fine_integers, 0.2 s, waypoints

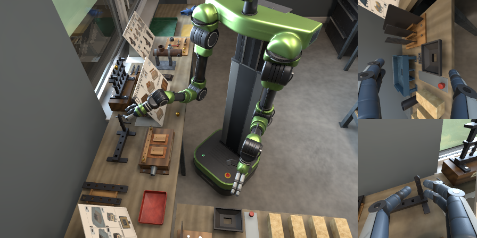R 602 -341 224, 44 -75 -49, -88 -47 -8, 25, tips 0 -21 145, 12 20 146, -12 20 146. L 470 359 93, 78 28 -56, -50 -27 -83, 126, tips 0 75 145, 12 -74 147, -12 -74 147. Base. Camera 942 551 1214, -40 -50 -77, -73 68 -6
60204,-34145,22392,20100,-12710,12355,2471,0,-2145,14527,1152,2028,14647,-1152,2043,14640,46995,35856,9318,-19039,12250,-7344,12610,0,7518,14543,1152,-7405,14655,-1151,-7404,14655,0,0,0

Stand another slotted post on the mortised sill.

58898,-37527,28556,20955,-14606,11407,2456,0,-2136,14522,1151,2041,14643,-1151,1988,14633,46964,35870,9332,-19038,12251,-7344,12610,0,7519,14542,1152,-7410,14652,-1151,-7410,14652,0,-8,2
